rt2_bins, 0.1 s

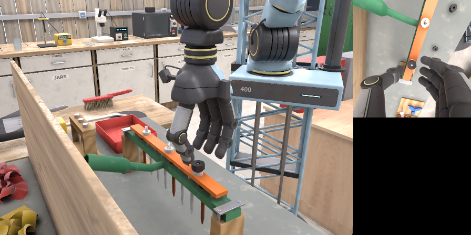R 666 -47 206, 0 0 -100, -93 36 0, 39, tips 0 -32 176, 30 29 178, 0 30 178, -30 29 178. Camera 1210 144 495, -85 -38 -36, -40 92 -1

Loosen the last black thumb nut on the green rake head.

0 128 128 122 128 128 128 190 128 128 128 128 128 128 128 128 128 128 128 128
